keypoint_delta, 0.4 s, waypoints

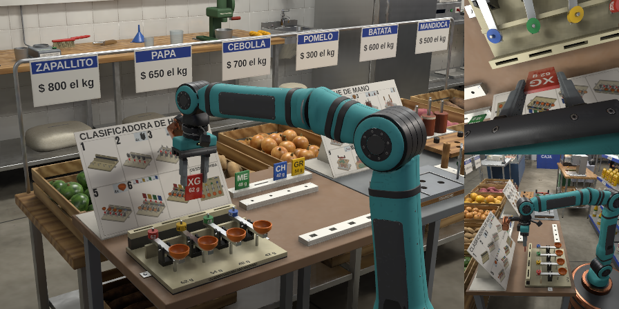R -102 614 1599, -4 100 -2, -83 -5 -56, 51. Camera 767, 0 32 95, 100 0 0

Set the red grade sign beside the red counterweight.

R412514418500498501516504512
